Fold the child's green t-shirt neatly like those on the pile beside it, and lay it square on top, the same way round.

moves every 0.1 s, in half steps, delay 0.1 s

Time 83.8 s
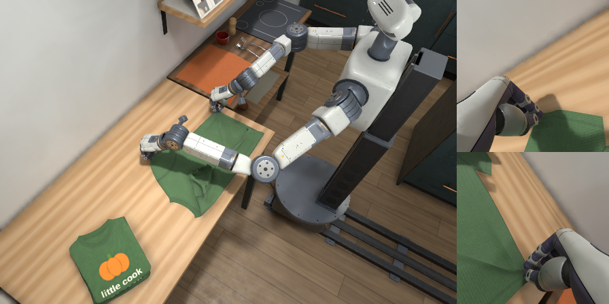C556 R507771495493600503400493502000t515539625i521553626m502548625r487547622l472549609e591714555 L444766431489599506594512467000t514454624i522449626m505454625r487453621l472451609e548731394

R511476492505500507500 L527442481508500513500
R513478492505500507500 L531446479508500513500t501503501i499500500m499495500r500496500l500496500
R511484494503500506500 L528458485506500509500
R506492497 L515478493
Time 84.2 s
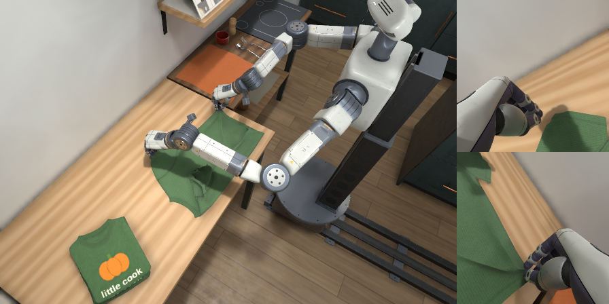C556 R509767494487599506401487502000t515539625i521553626m502548625r487547622l472549609e591711556 L450754428481598511592522468000t515455624i522448626m505453625r487451621l472449609e555727383

Lt500496498i500504498m499499500
Lt500498499i500503499m500499501
hold
Lt501498499m500501500
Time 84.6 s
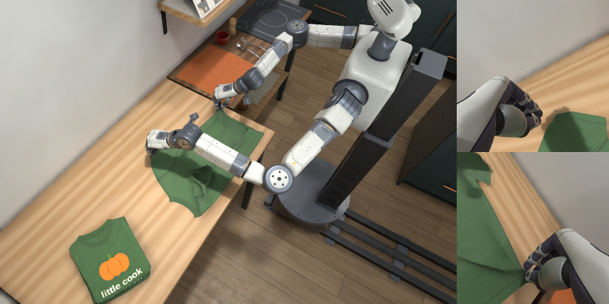C556 R509766494487599506401487502000t515539625i521553626m502548625r487547622l472549609e591711556 L451753427480597511592523469000t514457624i522448626m504450625r487449621l472447609e556725380

Lm500500499
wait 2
Lt501497499m500501500
L500504500t500498499i500502499m500500501r500499501l500499500
L497512505500502498500t500507500i501490502m500492501r500492501l499492501
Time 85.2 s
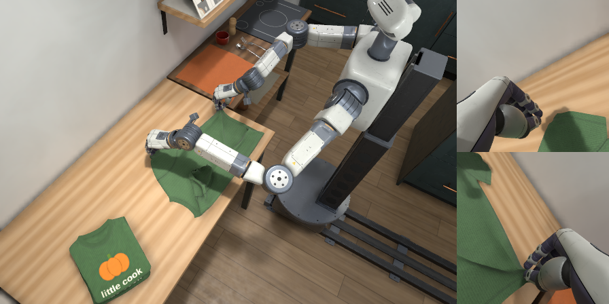C556 R509766494487599506401487502000t515539625i521553626m502548625r487547622l472549609e591711556 L451753427480597511592523469000t514457624i522448626m504450625r487449621l472447609e556725380

L494522511497502494500t500518501i501485501m500484501r500483501l499486501
R500500500 L492530515495504493500t500520501i500481500m500481500r500480500l500484500
L490536516494504491500t500517500i499486499m500488499
L490540516494504491500i499492499m500491500l501491499
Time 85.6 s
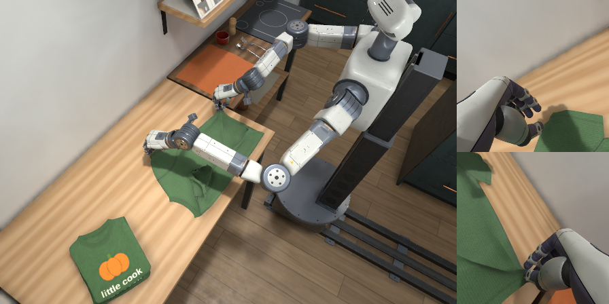C556 R510766494487599506401487502000t515539625i521553626m502548625r487547622l472549609e591711556 L450758430484598509592518466026t514474625i522432627m504433625r487431622l471432610e554728385

L492542515494504491500i499497499
L492544513494504491500t501501500
L494544511494504491500
L495542509492504491500
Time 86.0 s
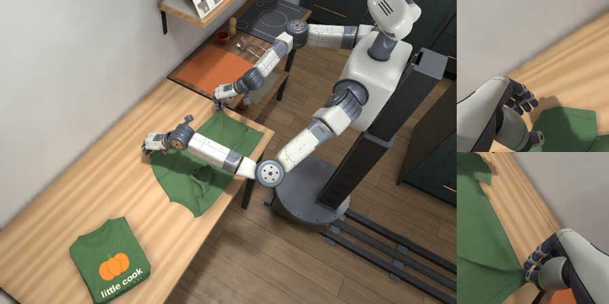C556 R510766494487599507401487502000t515539625i521553626m502548625r487547622l472549609e591711556 L448767432491599506592510463038t515480624i521427626m504427625r487427622l472425609e550731391

L497538507492504491500
L497532505495502493500
L497524505497502494500
hold
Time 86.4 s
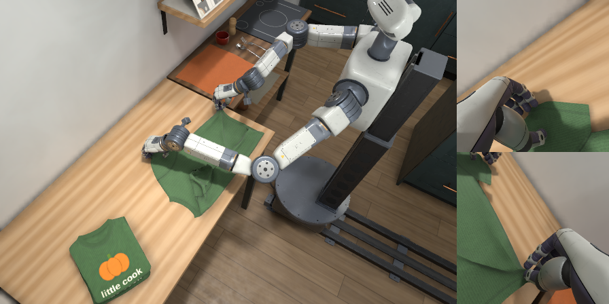C556 R510766494487599507401487502000t515539625i521553626m502548625r487547622l472549609e591711556 L448773433497600502592504461038t515480624i521427626m504427625r487427622l472425609e548732395

hold
hold
L502500500
L500504500
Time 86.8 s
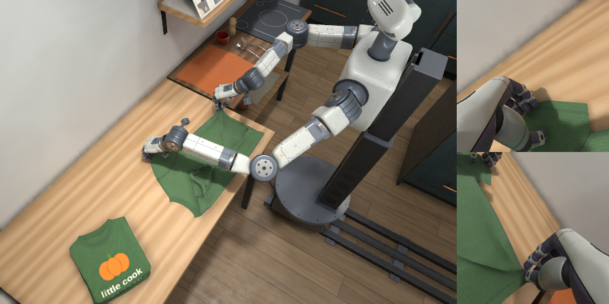C556 R510766494487599506401487502000t515539625i521553626m502548625r487547622l472549609e591711556 L448775434498600501592503460038t515480624i521427626m504427625r487427622l472425609e548733396

L500508500
L500508500
L500508500
L500508500
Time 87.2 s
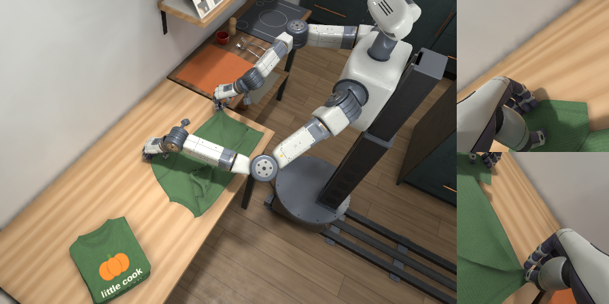C556 R510766494487599506401487502000t515539625i521553626m502548625r487547622l472549609e591711556 L448776434498600501592503460038t515480624i521427626m504427625r487427622l472425609e548733396

L500508500
L500510500
hold
Lt500499501i500501500
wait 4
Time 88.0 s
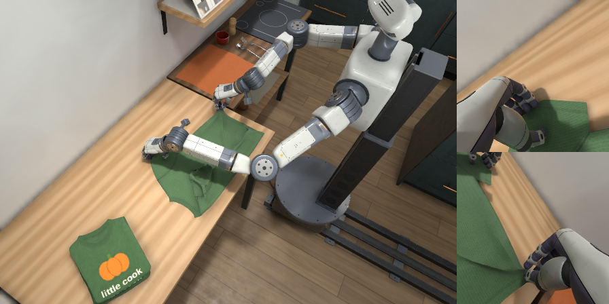C556 R510766494487599506401486502000t515539625i521553626m502548625r487547622l472549609e591711556 L448776434498600501592503460037t515479625i521427625m504427625r487427622l472425609e548733396

Lt500493500i500505500m500505500r500506500l500506500
hold
L502510500i500506500m500506500r500506499l500506500
Lt500492499i500506500m500506500r500506499l500505500
Li500506500m500506500r500506500l500505500
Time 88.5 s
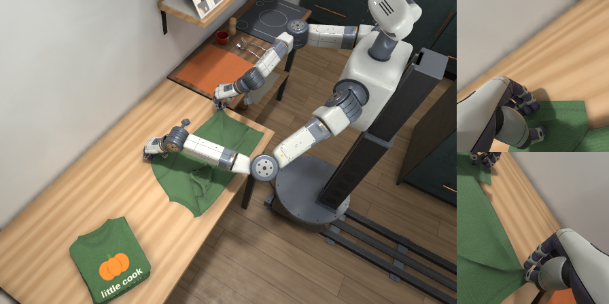C556 R510766494487599506401486502000t515539625i521553626m502548625r487547622l472549609e591711556 L448776434498600501592502460025t514474625i521434626m504434626r487434621l472432609e548733396

L502510498t501493500i500506500m500506500l501505500
Lt501495500i500506500m500506500r500505500l501505500
L502510498t501495500i500506500m500506500r500506500l500505500
L502510500t500493500i500506500m500506500r500506500l500504500
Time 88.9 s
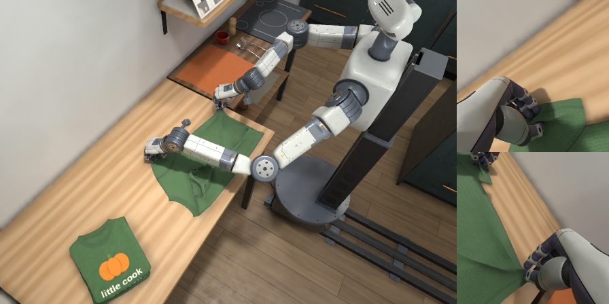C556 R510766494487599506401486502000t515539625i521553626m502547625r487547622l472549609e591711556 L449776433498600501592503460013t515469625i521442626m504442626r487441622l473439609e548733395

Li500506500m500506500r500505500l500504500
L502512500t500493499i500507499m500506499r500506500l500505500
Lt500492499i500507499m500506499r500506500
L502510500t500497499i500506499m500506500r500506500l500505500
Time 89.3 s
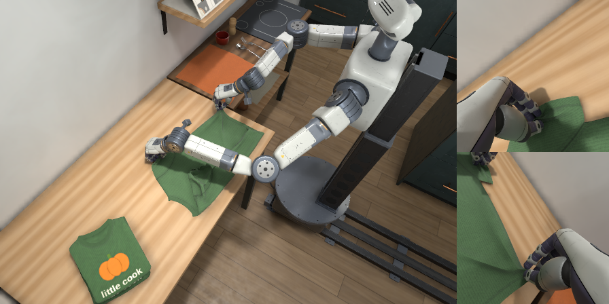C556 R510766494487599506401486502000t515539625i521553626m502547625r487547622l472549609e591711556 L449776433498600501592503460002t515465625i521448626m504448625r487447622l472444609e549733395

Lt500496499m500503500r500505500l500506500
Lt501486496i499507497m501503498l500506500
Lt503474491i498513495m501505497
Lt504465484i498518492m501508495
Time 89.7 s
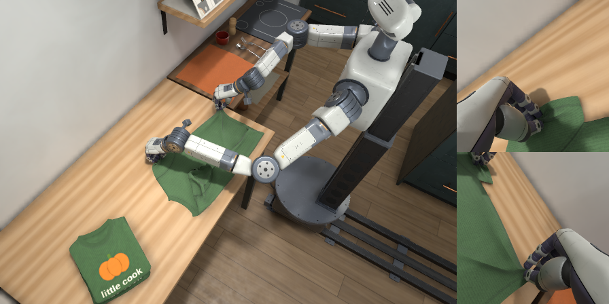C556 R510766494487599506401486502000t515539625i521553626m502547625r487547622l472549609e591711556 L449776433498600501592503460000t515463625i521448626m504450626r487453622l472451609e549733395

hold
Lm501509495
hold
hold
L502498498500500502500
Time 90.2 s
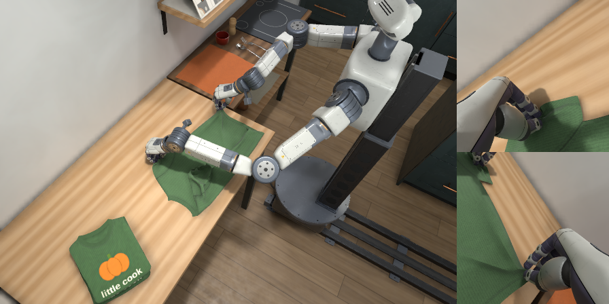C556 R510766494487599506401486502000t515539625i521553626m502547625r487547622l472549609e591711556 L449776433498600501592503460000t514463625i520448626m505450625r487453622l472451609e549733394

L505492495503500504500
L505482495505500505500
L505470495505500507500
L509462494506500511500
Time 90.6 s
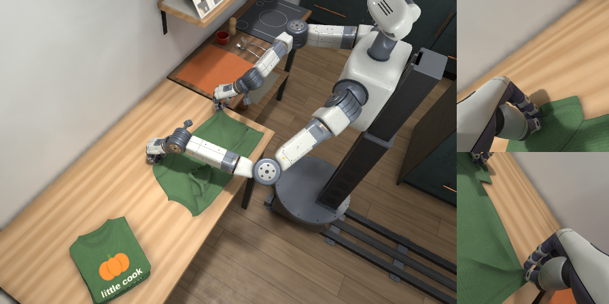C556 R509766494487599506401487502000t515539625i521553626m502547625r487547622l472549609e591711556 L450774433496600503592505460000t514462625i520448626m505450625r487453622l472451609e550733392

L513458492506500511500
L516456489508500511500
L518454487508500513500
L524458486508500513500
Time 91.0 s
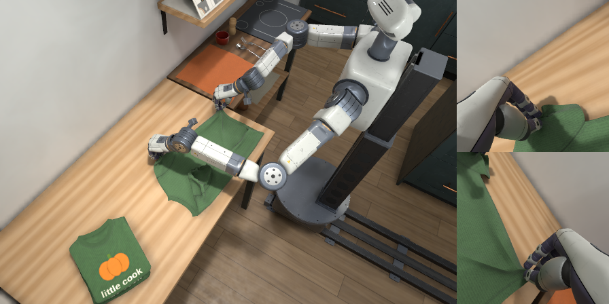C556 R510766494487599506401487502000t515539625i521553626m502547625r487547622l472549609e591711556 L452765431487599508591516461000t514462625i520448626m505450625r487453622l472451609e556729383

L524464488506500511500
L517478491
L506492497502500502500
hold
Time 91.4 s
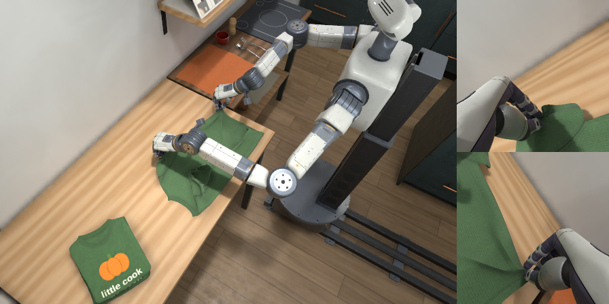C556 R510766494487599506401486502000t515539625i521553626m502547625r487547622l472549609e591711556 L456758429480597512590523462000t514462625i520448626m505450625r487453622l472451609e560725377

hold
hold
hold
hold
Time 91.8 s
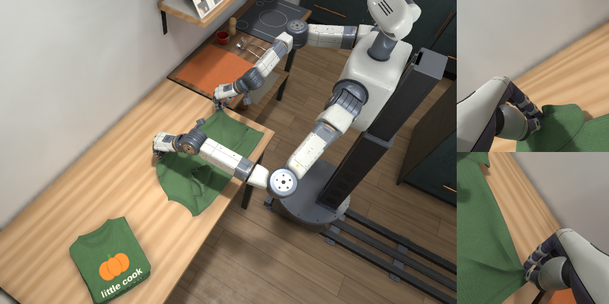C556 R510766494487599506401487502000t515539625i521553626m502547625r487547622l472549609e591711556 L456758429480597512590523462000t514462625i520448626m505450625r487453622l472451609e560725377

hold
R504494497500500502500 L508486497501500504500
R507486495503500504500e503506504 L515472491503500508500
R515482491505500507500e502512502 L528466483506500511500
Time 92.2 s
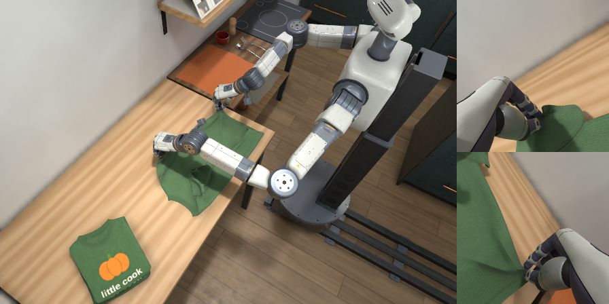C556 R510765493486599507401486502000t515539625i521553626m502548625r487547622l472549609e591711556 L457757429478597513589525462000t514462625i520448626m505450625r487453622l472451609e561725376

R518484489505500507500e503514504 L536472482508500513500e546472458
R522484486503500508500e503506504 L541474481508502513500e552510469
R524488486503500508500 L547478476508502513500
R528492483506500509500 L553484467509500515500
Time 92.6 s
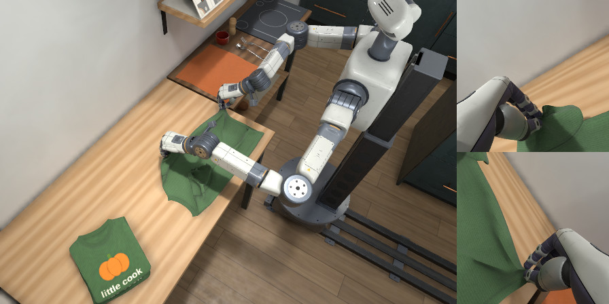C556 R514762491480597510402480501000t515539625i521553626m502547625r487547622l472549609e591712557 L465750424469593519586536463000t514462625i520448626m505450625r487453622l472451609e573724367

R531494481508500511500 L559490462511500516500
R533498478508500511500 L562496459511500516500
R533504480506500511500e503522495 L562504459511500518500
R532508483506500509500e507540493 L561516463511500518500
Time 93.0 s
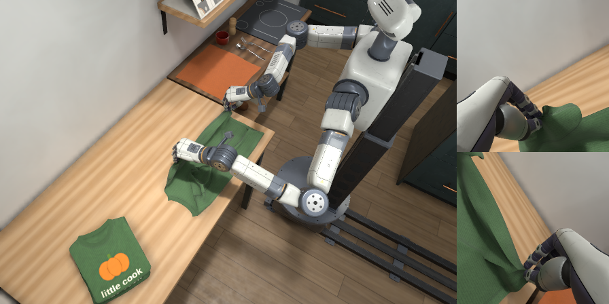C556 R520761487472595515404472500000t515539625i521553626m502547625r487547622l472549609e591713556 L477749416458587526581549466000t514462625i520448626m505450625r487453622l472451609e591739366

R532512485506500509500e507538493 L557524466511500516500
R528516483508500509500e502520488 L551530467509500517500
R526520484508500509500e498506486 L548534470509500515500
R520520487506500509500e493490485 L540538475509500515500
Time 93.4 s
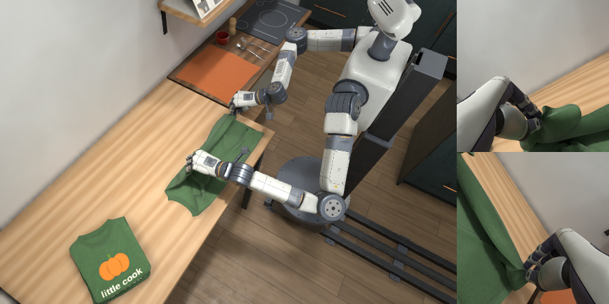C556 R526763484467593519406467499000t515539625i521553626m502547625r487547622l472549609e592719555 L487753410449580531575559470000t514462625i520448626m505450625r487453622l472451609e604747368

R518518489504500510500e491480485 L533538480508500513500
R515518491503500506500e491478485 L524536486508500511500
R509518494505500503500e491478485 L519532491506500509500
R506512497e494486489 L511522494
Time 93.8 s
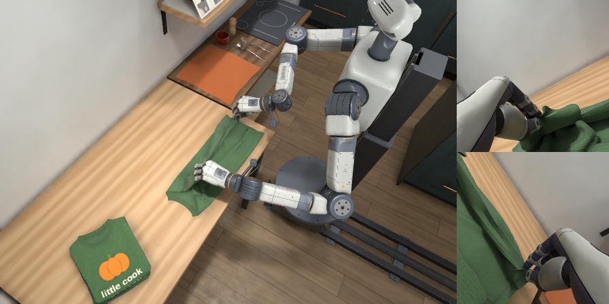C556 R529767482462590521408461498000t515539625i521553626m502547625r487547622l472549609e591716552 L493760407442573535569567474000t514462625i520448626m505450625r487453622l472451609e616754374

R502504500500500502500
hold
hold
hold
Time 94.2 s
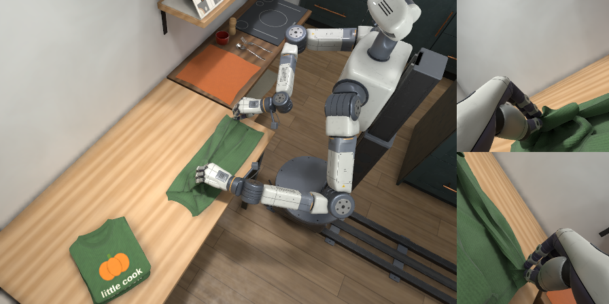C556 R529768482461589522408460497000t515539625i521553626m502547625r487547622l472549609e590714551 L494762406441572535568568474000t514462625i520448626m505450625r487453622l472451609e618757377

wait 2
R504502499 L506502497
R508504497500498500500 L509506494
R512506496500494500500e498490500 L513510492
R513508496500492500500e498488502 L515512491
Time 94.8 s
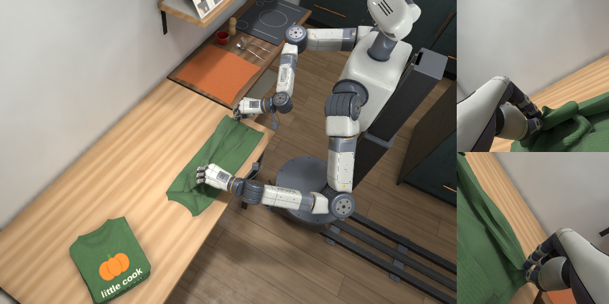C556 R530769481461589521408460496000t515539625i521553626m502547625r487547622l472549609e590713551 L495763406441573535568568474000t514462625i520448626m505450625r487453622l472451609e620758377

R513510496500492500500e498488502 L517514491
R515510493500494500500e498490498 L519516491
R513510494500494500500e498490498 L516518489
R513508494500494500500e498490498 L514516489
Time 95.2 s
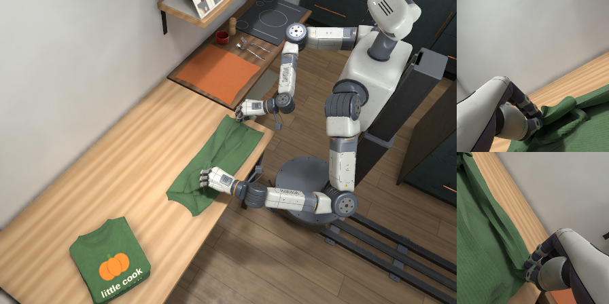C556 R533771480459589519409460492000t515539625i521553626m502547625r487547622l472549609e590711551 L499766404441573535568568474000t514462625i520448626m505450625r487453622l472451609e623759380

R512508496500494500500e498490498 L511514492
R510508496500494498500 L508510497
L506506497
L502502500
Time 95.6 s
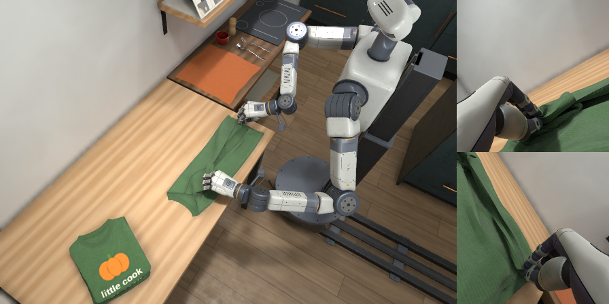C556 R535772479459590518409461488000t515539625i521553626m502547625r487547622l472549609e589710551 L501769402441572535568568474000t514462625i520448626m505450625r487453622l472451609e625761381

hold
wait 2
R500498498 L502498498t505468485
R502496498t503525489i499487494m502496497r500504500l499504501 L504494497t504476489i500513495m499504497r500496500l499496501
R502494498t501505496i500504499m501510500r500510500l498513501 L504494497t502495497i501497500m499492500r500491500l499489501
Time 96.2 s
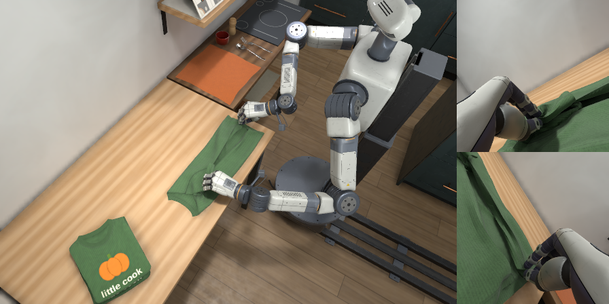C556 R535772479459590518409461488000t515539625i521553626m502547625r487547622l472549609e589710551 L501769402441573535568568474000t514462625i520448626m505450625r487453622l472451609e625761381

R502494500t500487499i500513500m501516500r499519501l499519501 L504494497t501511499i501486499m499481501r499482501l500479500
R502496500t501481501i500515500m500517501r500520501l501517500 L504494497t501516500i501484499m500484500r500480501l501482500
R502494500t500481502i500513500m501514501r500512499l501510499e503506504 L504492497t500518501i501484499m500488500r501487500l501489499
R500488498499496496500t500492500i500506499m501509500r501506499l501506499e504504510 L502488498497500494500t500508501i500493500r501493499l501495499e502472473
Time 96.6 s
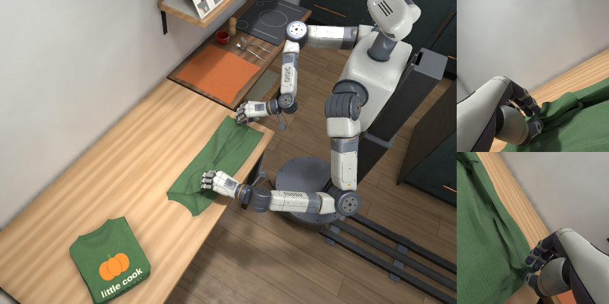C556 R536771479459590518409461488022t515528624i521567626m503563625r487567623l472569610e589710552 L502767401441573535568568474024t515472624i521434625m504433625r487433623l472431610e626760381

R498482500498492490500t500498500i500501500e506502521 L500484498494500487500m500498500
R496478501500490486500m500502500e507502527 L498478498490500479500t500499500i500501500
R496472501499486484500e509506529 L498472498488500478500
R494468501499484482500e511512531 L496470499486500474500
